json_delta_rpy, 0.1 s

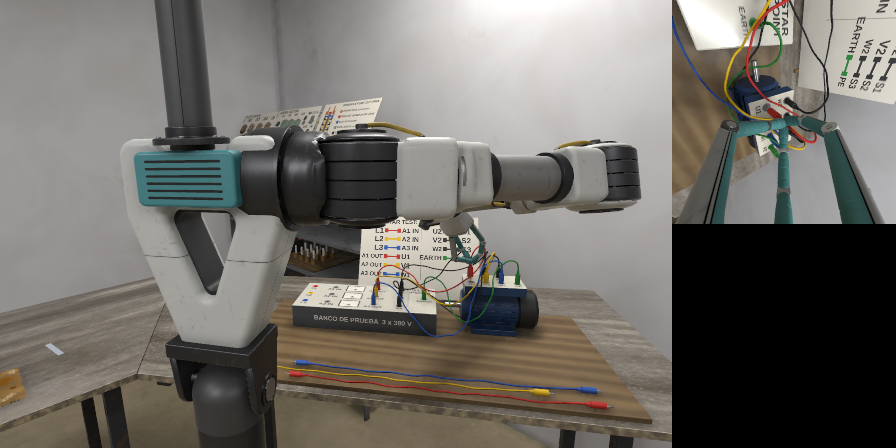R 668 -385 1118, 54 -28 -79, 66 -45 61, 0, tips 0 -3 197, 4 1 201, -5 2 201. Base. Camera -462 -307 1461, 94 26 -21, 26 -97 -3

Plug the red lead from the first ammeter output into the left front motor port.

{"arm": {"position": {"x": -1.1, "y": 0.1, "z": -2.4}, "grip": 0.33}}
